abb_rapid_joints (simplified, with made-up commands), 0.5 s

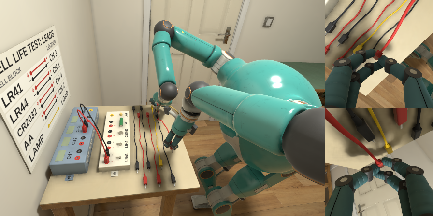R joints 143 46 -115 120 -77 100 -59, 402 -213 40, 0 -72 -69, 89 -32 33, 0, tips 0 -7 143, 12 12 147, -12 -3 142. L joints 146 75 -103 137 -82 61 -50, 398 106 70, 14 -18 -97, -76 -65 1, 0, tips 0 7 144, 12 -13 147, -12 2 144. Torso joints 322. Base. Camera 553 550 526, -18 -82 -55, -98 16 8
T_ROB_R: MoveAbsJ [142.8,45.9,-114.7,120.1,-76.6,100.4,-59.0], v10, fine, tool0;
T_ROB_R: g_MoveTo 0.0;
T_ROB_R: Set_thumb [0.0,-6.8,142.6];
T_ROB_R: Set_index [11.5,12.3,146.6];
T_ROB_R: Set_middle [-11.5,-2.8,141.6];
T_ROB_L: MoveAbsJ [145.8,74.8,-103.3,136.7,-81.7,60.6,-50.1], v10, fine, tool0;
T_ROB_L: g_MoveTo 0.0;
T_ROB_L: Set_thumb [0.0,7.1,143.7];
T_ROB_L: Set_index [11.5,-13.4,147.4];
T_ROB_L: Set_middle [-11.5,1.9,143.9];
Set_torso [322.0];
Set_base [0.0,0.0,0.0];

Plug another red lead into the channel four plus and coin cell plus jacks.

T_ROB_R: MoveAbsJ [146.3,61.1,-108.0,116.2,-77.4,90.8,-62.8], v150, fine, tool0;
T_ROB_R: Set_thumb [0.0,0.3,139.8];
T_ROB_R: Set_index [11.5,-3.6,139.7];
T_ROB_R: Set_middle [-11.5,-3.7,141.6];
T_ROB_L: MoveAbsJ [147.2,75.3,-102.6,135.8,-89.1,57.0,-31.3], v100, fine, tool0;
T_ROB_L: g_MoveTo 0.3;
T_ROB_L: Set_thumb [0.0,-4.3,137.6];
T_ROB_L: Set_index [11.5,0.8,142.0];
T_ROB_L: Set_middle [-11.5,8.7,140.2];
Set_base [-0.1,-0.1,0.0];
